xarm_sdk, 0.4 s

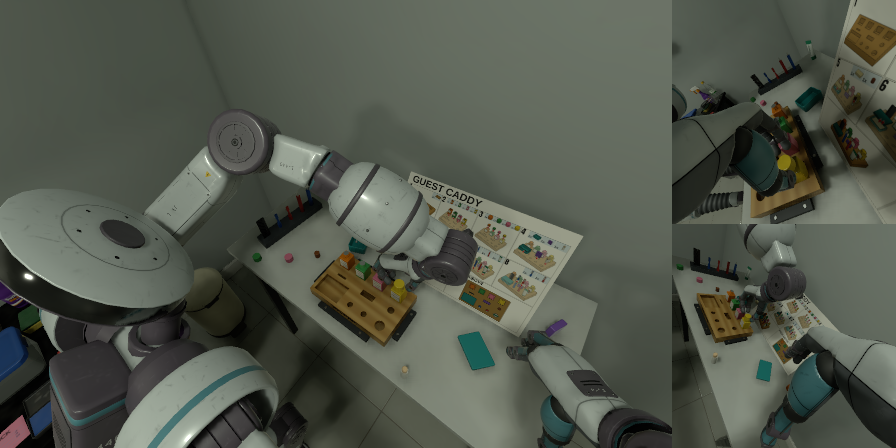R 454 -566 1064, 0 1 -100, 83 56 0, 119, tips 21 -14 152, 30 130 154, 6 130 155. L 590 -245 914, 0 0 -100, 6 -100 0, 36, tips 21 -30 153, 34 -86 155, 9 -86 154. Camera 221 -454 1634, 45 50 -74, 63 -76 -13
right.set_servo_cartesian([453.5, -565.9, 1064.1, 180.0, -0.4, 123.8])
right.set_gripper_position(850)
right.move_thumb(21.3, -13.6, 151.9)
right.move_index(29.9, 129.6, 153.6)
right.move_middle(5.8, 130.3, 154.5)
left.set_servo_cartesian([590.3, -245.4, 914.0, 179.7, -0.2, 3.4])
left.set_gripper_position(258)
left.move_thumb(21.4, -29.7, 153.0)
left.move_index(33.8, -86.3, 154.5)
left.move_middle(9.1, -86.2, 154.4)

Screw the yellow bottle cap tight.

right.set_servo_cartesian([453.3, -565.9, 1064.3, 180.0, -0.4, 123.8])
right.move_thumb(21.2, -13.5, 151.9)
right.move_index(30.0, 129.5, 153.6)
left.set_servo_cartesian([589.5, -245.5, 908.7, 179.7, -0.2, 3.4])
left.set_gripper_position(156)
left.move_thumb(21.4, -37.9, 153.0)
left.move_index(33.8, -77.9, 154.5)
left.move_middle(9.1, -77.8, 154.4)
